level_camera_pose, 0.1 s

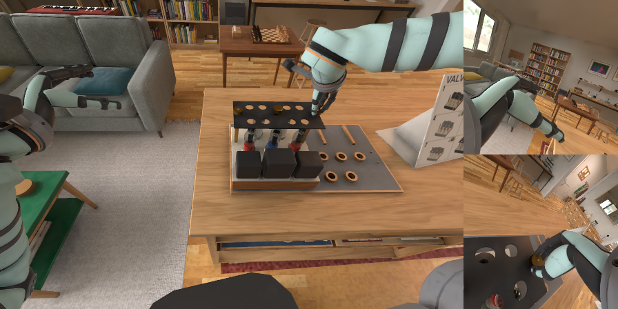R 247 313 414, 0 100 0, 80 0 60, 17, tips 9 25 103, 18 55 105, 4 54 104. L -228 187 296, 62 30 72, 68 25 -69, 81, tips 13 10 103, 18 -89 104, 3 -89 105. Base. Camera 512, 2 78 62, 100 -3 0
R562578353500600500580500560017t500500500i500500500m500500500 L443547324562530572568525431081t500500500i500500500m500500500 B500500500

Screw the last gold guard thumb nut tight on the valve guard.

R562578353501600500592499539002t507516495i499488496m500496498
